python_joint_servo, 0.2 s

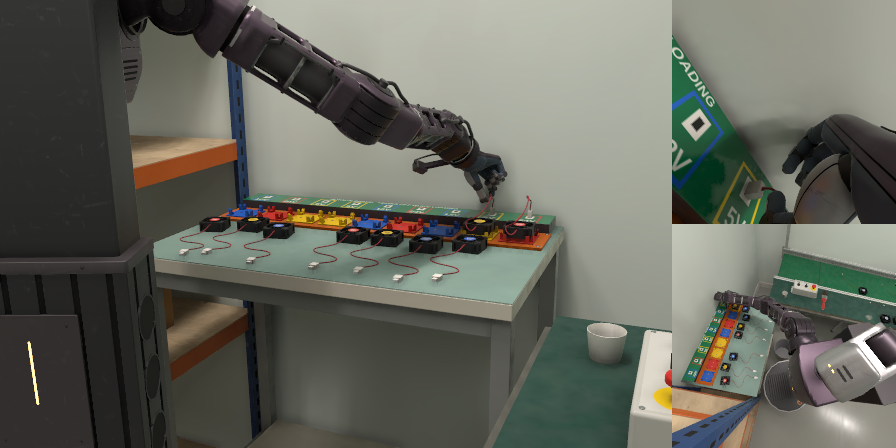R joints 16 53 -5 53 21 -35 10, 451 -651 55, -5 -45 -89, 91 -39 15, 10, tips 15 24 91, 15 55 92, 5 36 64, -8 34 55, -18 33 49. Torso joints 731. Base. Camera -962 -442 379, 97 7 -25, 6 -100 -3
arm.servo_j([0.278, 0.930, -0.090, 0.927, 0.368, -0.605, 0.168])
arm.gripper.move(0.010)
arm.move_thumb(0.015, 0.024, 0.091)
arm.move_index(0.015, 0.055, 0.092)
arm.move_middle(0.005, 0.036, 0.064)
arm.move_ring(-0.008, 0.034, 0.055)
arm.move_little(-0.018, 0.033, 0.049)
torso.move(0.731)
base.move(0.000, 0.000, 0.000)

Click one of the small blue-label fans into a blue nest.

arm.servo_j([0.182, 1.021, -0.047, 1.063, 0.593, -0.702, 0.126])
arm.gripper.move(0.008)
arm.move_thumb(0.015, 0.025, 0.090)
arm.move_index(0.015, 0.054, 0.092)
arm.move_middle(0.005, 0.036, 0.063)
